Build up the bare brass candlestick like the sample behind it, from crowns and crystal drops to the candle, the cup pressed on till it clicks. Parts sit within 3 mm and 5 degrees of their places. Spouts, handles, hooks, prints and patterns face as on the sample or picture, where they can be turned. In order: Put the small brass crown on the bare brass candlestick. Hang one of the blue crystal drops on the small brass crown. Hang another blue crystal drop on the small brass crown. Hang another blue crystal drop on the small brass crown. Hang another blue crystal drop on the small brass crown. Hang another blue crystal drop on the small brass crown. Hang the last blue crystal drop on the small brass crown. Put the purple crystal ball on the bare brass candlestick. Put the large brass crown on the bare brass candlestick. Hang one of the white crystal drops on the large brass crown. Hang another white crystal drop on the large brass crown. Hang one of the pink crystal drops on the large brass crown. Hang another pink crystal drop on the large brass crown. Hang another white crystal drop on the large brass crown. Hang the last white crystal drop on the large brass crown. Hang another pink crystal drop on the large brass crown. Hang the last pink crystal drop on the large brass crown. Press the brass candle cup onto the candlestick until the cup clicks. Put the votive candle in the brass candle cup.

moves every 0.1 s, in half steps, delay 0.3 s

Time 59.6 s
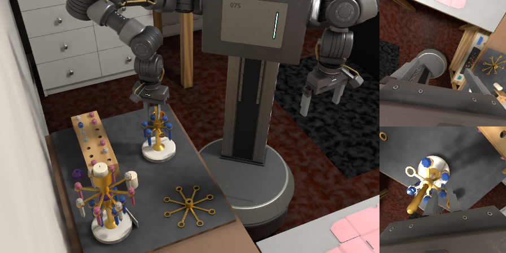C542 R467742533500600500405500531027e420645559 L595701496500600500411500454110e651609513

R500500500
hold
hold
R500482500
R496464500500500500503
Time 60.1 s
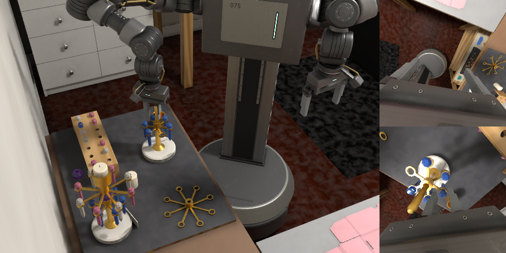C542 R467742533500600500405500531027e420645559 L595701496500600500411500454110e651609513

R473448503
R447450505
R414474506
R394506509
R383526509e456530575
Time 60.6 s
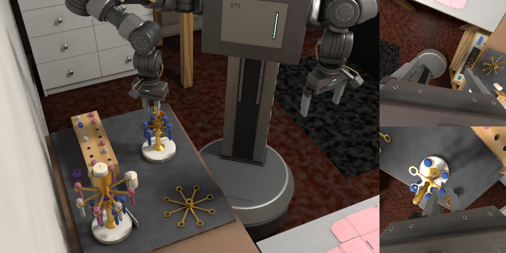C542 R465735533500600500405500531030e417640565 L595701496500600500411500454110e652609513

R381530509
R384528507
R386526508
R386526508
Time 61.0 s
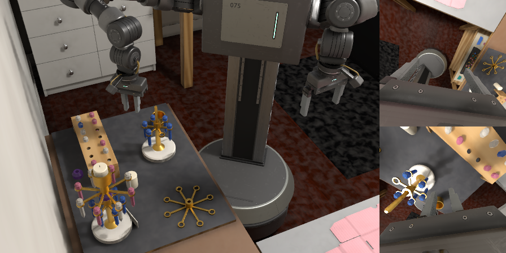C542 R444736535501600500405501531030e408645581 L595701496500600500411500454110e652609513

R383528509
R386528508e491516531
R395528507e494516517
R424528503e495520509
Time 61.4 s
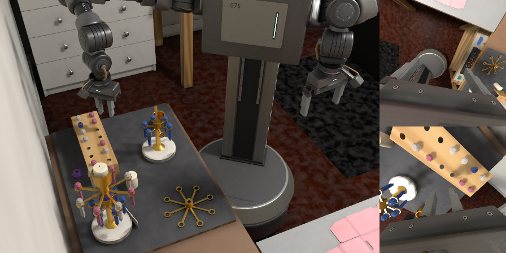C542 R421741536501600500405501531030e403652591 L595701496500600500411500454110e652609513

R456530503e496528500
R483522500
hold
R501500498
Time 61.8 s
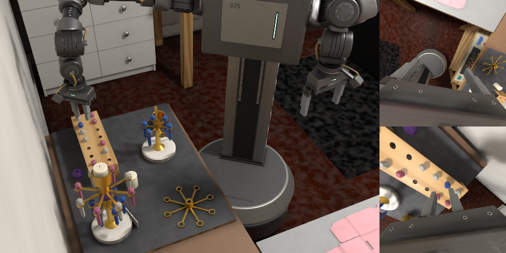C542 R403747538501600500405501531030e402655594 L595701496500600500411500454110e652609513

hold
hold
hold
hold
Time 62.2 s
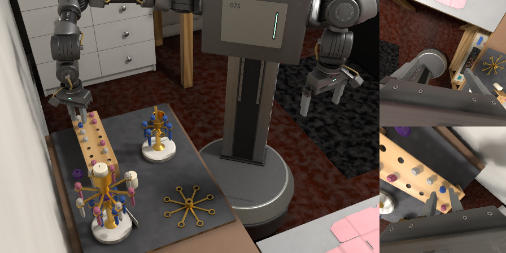C542 R402749538500600500405500531030e402657594 L595701496500600500411500454110e651609513

hold
hold
R503498499
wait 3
R500516500
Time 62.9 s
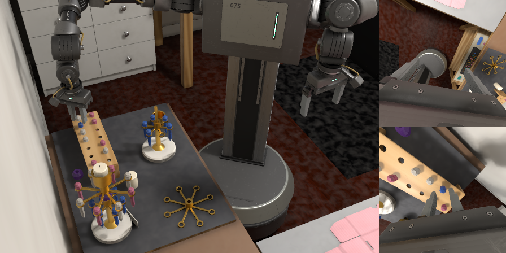C542 R402749538500600500405500531030e402656594 L595701496500600500411500454110e651609513

R500530500
R500532500
R498520499
R500510500
hold
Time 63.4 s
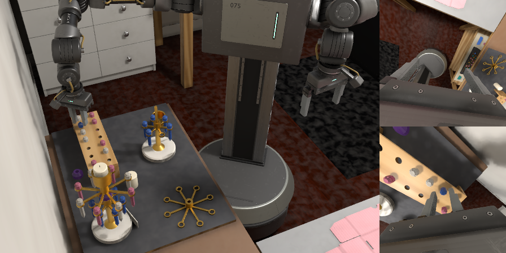C542 R402753538500600500405500531030e402658593 L595701496500600500411500454110e652609513

hold
R499500502500500500479
hold
hold
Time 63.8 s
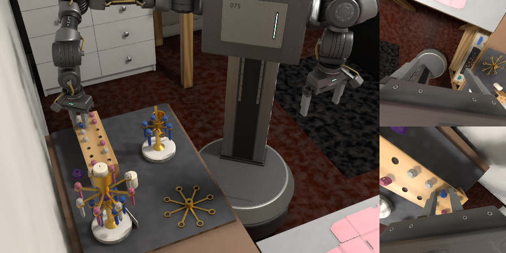C542 R402754537500600500405500531030e402659593 L595701496500600500411500454110e652609513

R500498500
R500494500
R500474500
R500448500
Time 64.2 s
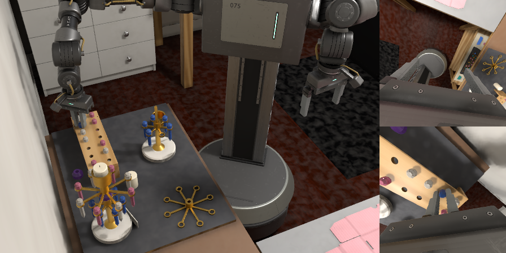C542 R402754538500600500405500531017e402659593 L595701496500600500411500454110e652609513

R501414498
R503392499
R511382498
R522386493e514432503
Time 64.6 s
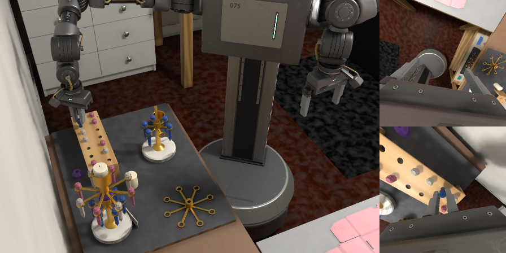C542 R402745538500600499405500531017e402656595 L595701496500600500411500454110e651609513

R546404485e520426486
R571422478e527424474
R594452472e528440461
R603476466e527456450
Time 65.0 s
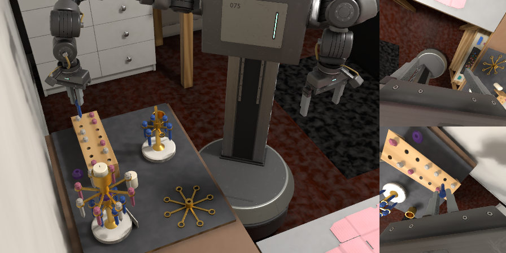C542 R406724536500600499405500531017e404644596 L595701496500600500411500454110e651609513

R608494464e525472445
R610500463e530476437
R610500465
R612500465
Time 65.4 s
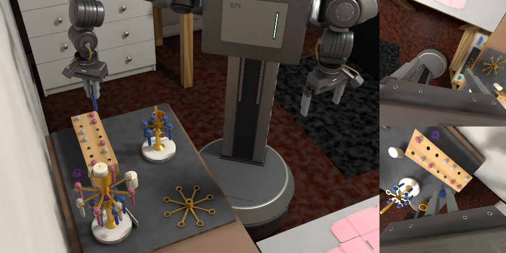C542 R425717530499600500405499531017e409635587 L595701496500600500411500454110e651609513

R612500465
R610500463
R609500462e557480423
R608502464
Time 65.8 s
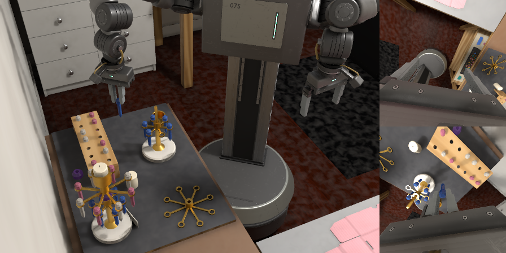C542 R447717523500600500405500531017e417631573 L595701496500600500411500454110e651609513

R602512468
R590524472
R558536481
R527538491
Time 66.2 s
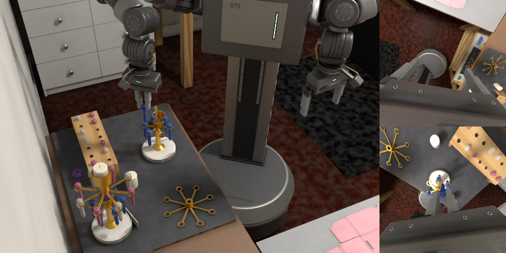C542 R468718516500600500405500531017e428628558 L595701496500600500411500454110e651609513

R507526498
hold
hold
hold
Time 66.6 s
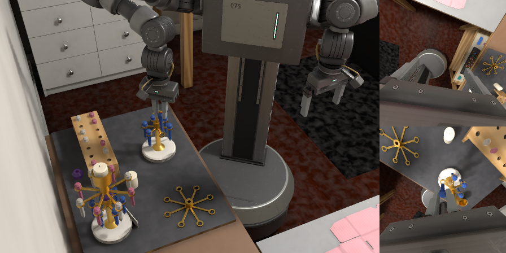C542 R476725513500600500405500531017e433632550 L595701496500600500411500454110e652609513

hold
hold
hold
hold
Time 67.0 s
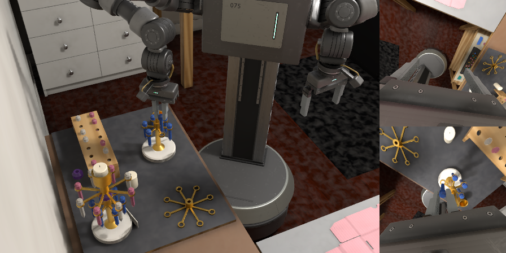C542 R476725513500600500405500531017e433632551 L595701496500600500411500454110e651609513

hold
R499512497
R497524497
R496532499
R498536499
